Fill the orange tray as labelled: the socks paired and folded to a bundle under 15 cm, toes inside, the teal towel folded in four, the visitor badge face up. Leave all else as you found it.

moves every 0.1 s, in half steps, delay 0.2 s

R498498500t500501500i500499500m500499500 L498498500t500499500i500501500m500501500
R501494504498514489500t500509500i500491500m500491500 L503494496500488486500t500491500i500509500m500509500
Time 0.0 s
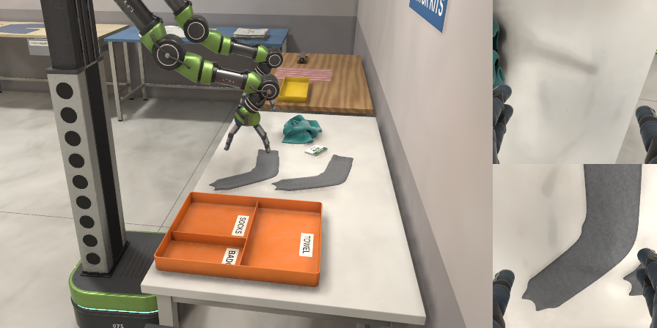C525 R500664633500600500599500490126t500425646i512574647m488574647e436578629 L512664746500600500401500510126t500575645i512426647m488426647e448577740

R504486511496534477500t500512500i500488500m500488500 L509486493500472464500t500488500i500512500m500512500
R507480517493552466500t500511500i500489500m500489500 L514480488501456447500t500489500i500511500m500511500
R511472522492566472500t500510499i500490499m500490499 L519470485503444458500t500489500i500511500m500511500
R514468525496576485500t500511500i500489500m500489500 L527466482502438478500t500489500i500511500m500511500
R522468526502580500500t500511500i500489500m500489500 L537466482498434502500t500489500i500511500m500511500
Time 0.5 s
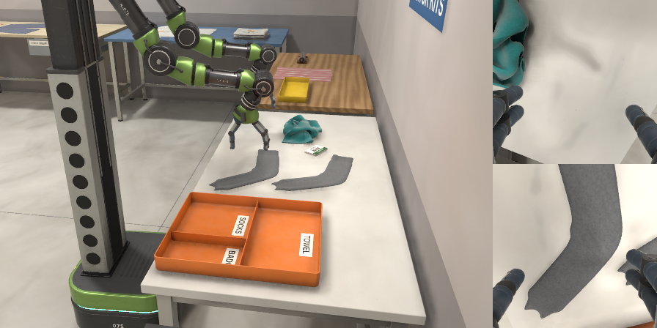C525 R502662635512599495594487470107t500438646i512561647m488561647e429583629 L514662745520598502402520493107t500563646i512439647m488439647e438584740

R528470525509582510500t500512500i500488500m500488500 L543470483493432517500t500489500i500511500m500511500
R528472525514582512500t500511500i500489500m500489500 L543470485488432524500t500489500i500511500m500511500
R524470524516582513500t500511500i500489500m500489500 L539468484484432524500t500489500i500511500m500511500
R518468523516582511500t500511500i500488500m500488500 L535466485480432521500t500489500i500511500m500511500
R518464523517582507500t500512500i500488500m500488500 L533464485481432519500t500489500i500512500m500512500
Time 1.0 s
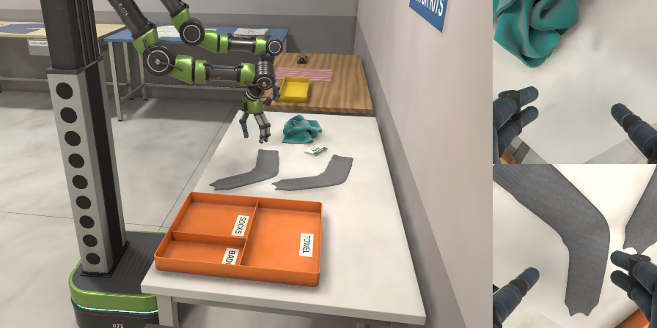C525 R508655640506599492560490421073t500454646i512544647m488544647e428583629 L523656742512599509417515446074t500546646i512455647m488455647e443580741

R518466523514582502500t500512500i500488500m500488500 L533464487484432512500t500488500i500512500m500512500
R520468526508582499500t500512500i500488500m500488500 L533466485491432505500t500488500i500512500m500512500
R520470526502582500500t500505499i500496499m500496499 L533468483496432501500t500487500i500513500m500513500
R522468526500582500500t500515496i500488497m500488497 L535468483500432500500t500496499i500503499m500503499
R520468526500582500500t500503499i500498499m500498499 L535468483500432500500t500485495i500511497m500511497
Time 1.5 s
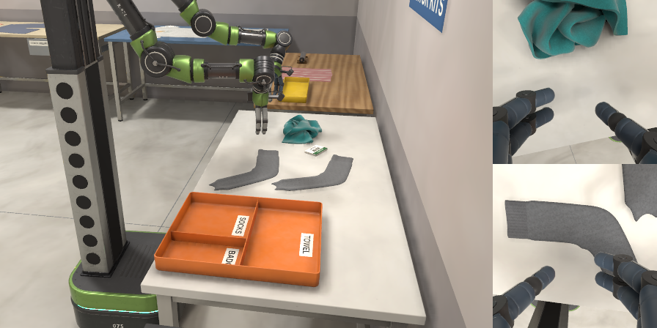C525 R512649646500600500503500400039t500472646i512527647m488527647e427584628 L530649738500600500454500411040t500529646i512472647m488472647e454572744

R520468526500582498500t500513496i500490498m500490498 L533468483500432498500t500497499i500502499m500502499
R520468526500582498500t500497502i500501502m500501502 L533466483500432498500t500487496i500510497m500510497
R518470523500576498500t500505499i500496500m500496500 L531468483500436498500t500502502i500500501m500500501
R513478518500554498500t500494502i500503501m500503501 L522476487498454498500t500495499i500504500m500504500
Lt500487495i500511497m500511497
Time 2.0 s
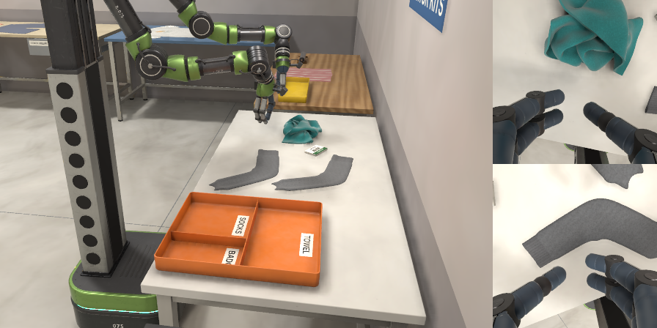C525 R517642651499600500444499417023t500481644i512520646m488520646e421586630 L538642735499600501504501400016t500515643i512482645m488482645e452574744

R500496502t500495502i500503501m500503501 Lt500499500i500501500m500501500
Lt500508503i500496502m500496502
hold
hold
hold
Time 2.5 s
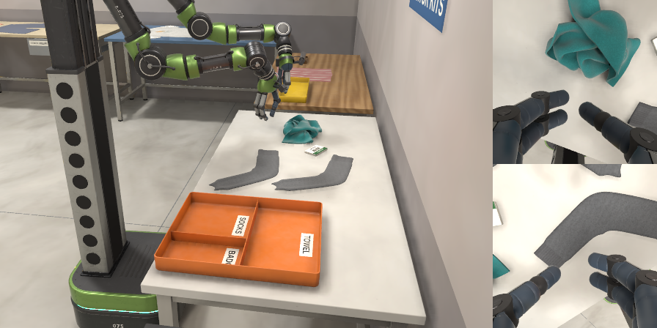C525 R519640653500600500431500428030t500476646i512523647m488523647e420587632 L541640734500600500519500402015t500516644i512484646m488484646e451575743

R494498497
L496496499
R494498497
hold
hold
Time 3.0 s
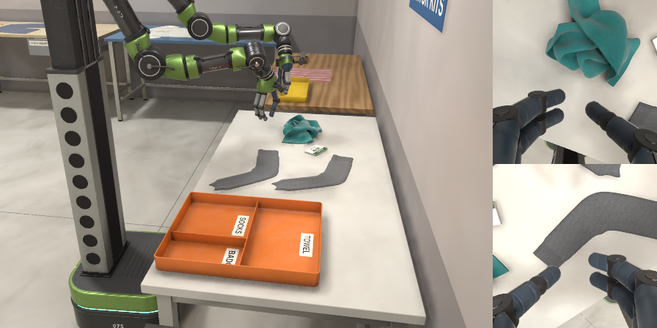C525 R518640653500600500431500428030t500476646i512523647m488523647e420587631 L541640734500600500519500402021t500520645i512481647m488481647e451575743

hold
B500500499
B504504493
L496498497 B510512480
B518521465
B525528451
B531535441
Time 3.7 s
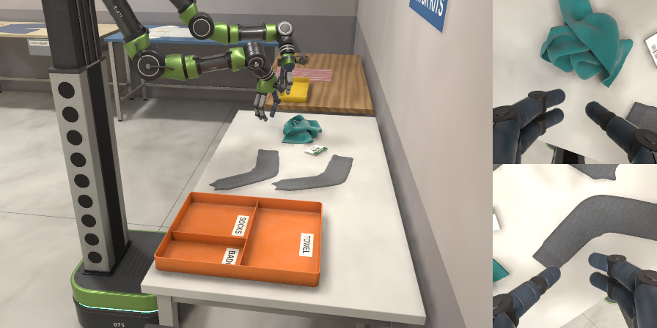C525 R519639649500600500428500430030t500476646i512523647m488523647e420587632 L544639729501600500516500401022t500520645i512481647m488481647e454575743

B536539432
B540542426
B541543422
L496496497502500500500 B540543423
B538541427
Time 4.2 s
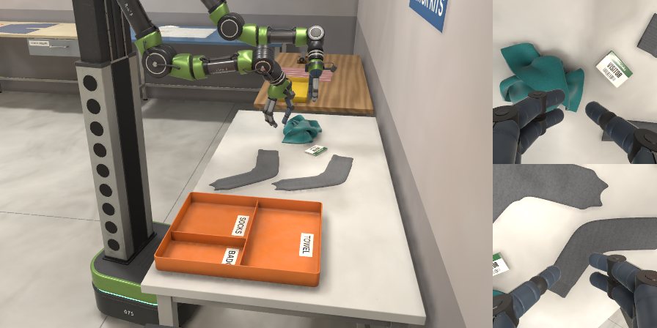C525 R529640632500600500414500449030t500476646i512523647m488523647e427587637 L571640704500600499492499400022t500520645i512481647m488481647e484575738

L494496499 B535537434
B530532443
B523526454
B516519468
B508510483
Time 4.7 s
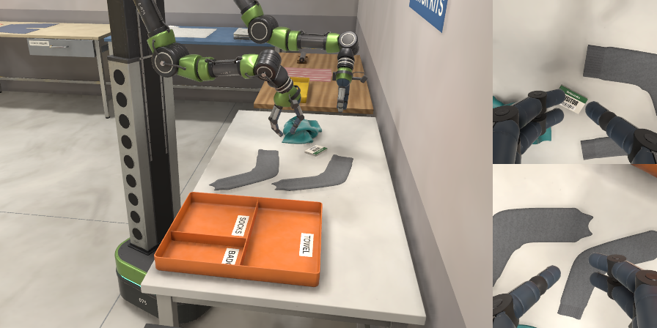C525 R533640612500600500404500471030t500476646i512523647m488523647e435587641 L591640672500600500469500405022t500520645i512481647m488481647e515575724

hold
hold
hold
hold
hold
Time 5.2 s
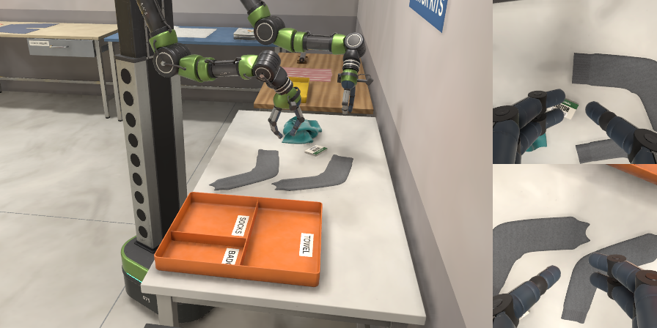C525 R531640608500600500403500475030t500476646i512523647m488523647e436587642 L593639665500600500465500406022t500520645i512481647m488481647e522576720

hold
hold
hold
hold
hold
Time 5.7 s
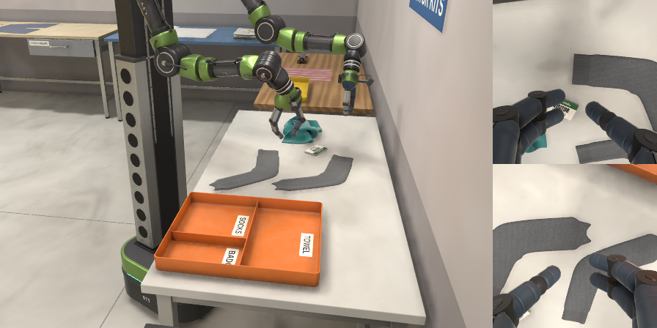C525 R532640608500600500403500475030t500476646i512523647m488523647e437587642 L594640665500600500465500406022t500520645i512481647m488481647e522575720

hold
hold
L498500500
R498506502e504506499 L498506502e504504499
R496518501e502518498 L496518501e504518499
